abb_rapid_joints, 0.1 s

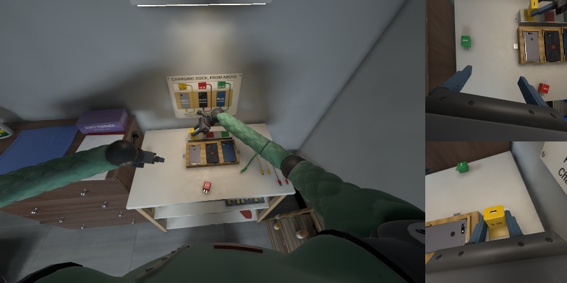R joints 40 20 -51 75 84 -62 118, 843 47 867, 1 77 -64, 100 -1 0, 38. L joints 44 65 -71 137 -144 72 59, 567 240 1001, 46 -12 -88, -26 -96 0, 102. Torso joints 857. Base. Head -6 50. Camera 139 -5 1611, 63 -7 -77, -10 -99 0
T_ROB_R: MoveAbsJ [40.3,20.0,-50.5,75.0,84.4,-62.0,117.5], vmax, fine, tool0;
T_ROB_R: g_MoveTo 37.6;
T_ROB_L: MoveAbsJ [43.9,65.1,-70.8,137.4,-143.9,71.9,58.8], vmax, fine, tool0;
T_ROB_L: g_MoveTo 101.6;
Set_torso [856.7];
Set_base [0.0,0.0,0.0];
Set_head [-6.0,50.0];

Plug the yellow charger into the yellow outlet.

T_ROB_R: MoveAbsJ [40.2,19.8,-50.4,74.9,84.5,-61.7,117.1], vmax, fine, tool0;
T_ROB_R: g_MoveTo 27.7;
Set_base [0.1,0.1,0.0];
